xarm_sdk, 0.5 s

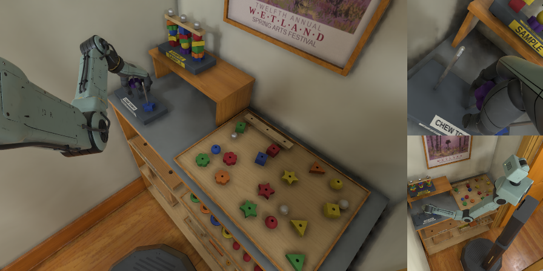R 640 279 70, -8 3 -100, 90 -43 -8, 35, tips 19 29 149, 31 83 150, 8 83 150, -14 48 80. Base. Camera 55 -283 678, 59 25 -76, 39 -92 0
arm.set_servo_cartesian([639.8, 278.5, 69.5, -175.1, 0.1, 64.3])
arm.set_gripper_position(261)
arm.move_thumb(19.4, 28.6, 149.0)
arm.move_index(30.5, 82.8, 149.6)
arm.move_middle(8.3, 83.3, 149.9)
arm.move_ring(-13.8, 48.3, 80.3)
base.move(0.0, 0.0, 0.0)

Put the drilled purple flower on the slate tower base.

arm.set_servo_cartesian([639.7, 277.8, 62.3, -175.2, 0.1, 64.3])
arm.set_gripper_position(262)
arm.move_thumb(19.2, 28.5, 148.4)
arm.move_index(30.8, 82.7, 149.4)
arm.move_middle(8.0, 83.7, 149.9)
arm.move_ring(-12.8, 48.3, 79.2)
base.move(0.2, 0.0, 0.0)
